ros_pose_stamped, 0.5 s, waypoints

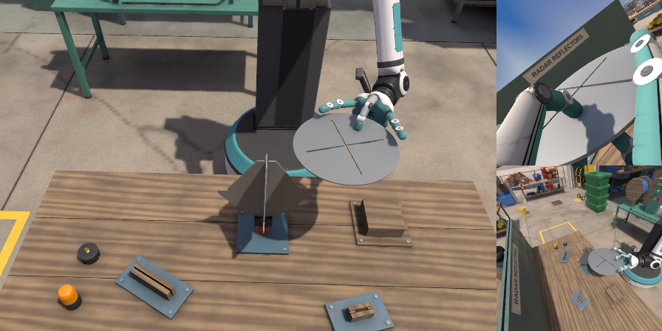R 835 68 313, 83 -55 8, 8 -1 -100, 1, tips 0 -8 132, 90 -29 145, 6 8 132, -5 7 133, -100 -33 140. Base. Camera 1548 -186 976, -67 0 -74, 0 100 1
pose: {position: {x: 0.8345, y: 0.0681, z: 0.3126}, orientation: {x: -0.312, y: 0.604, z: -0.639, w: 0.360}}
gripper: {position: 0.0014}
thumb: {thumb_x: 0.0000, thumb_y: -0.0076, thumb_z: 0.1324}
index: {index_x: 0.0896, index_y: -0.0292, index_z: 0.1455}
middle: {middle_x: 0.0056, middle_y: 0.0075, middle_z: 0.1322}
ring: {ring_x: -0.0053, ring_y: 0.0074, ring_z: 0.1326}
little: {little_x: -0.0997, little_y: -0.0326, little_z: 0.1401}
base: {forward: 0.0000, left: 0.0000, turn_left: 0.000}

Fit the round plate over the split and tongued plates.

pose: {position: {x: 0.8487, y: -0.0504, z: 0.3400}, orientation: {x: -0.252, y: 0.606, z: -0.680, w: 0.328}}
gripper: {position: 0.0089}
thumb: {thumb_x: 0.0000, thumb_y: 0.0138, thumb_z: 0.1088}
index: {index_x: 0.0895, index_y: -0.0290, index_z: 0.1456}
middle: {middle_x: -0.0064, middle_y: -0.0096, middle_z: 0.1141}
ring: {ring_x: 0.0067, ring_y: -0.0107, ring_z: 0.1125}
little: {little_x: -0.1002, little_y: -0.0327, little_z: 0.1400}
base: {forward: 0.0002, left: 0.0000, turn_left: 0.000}
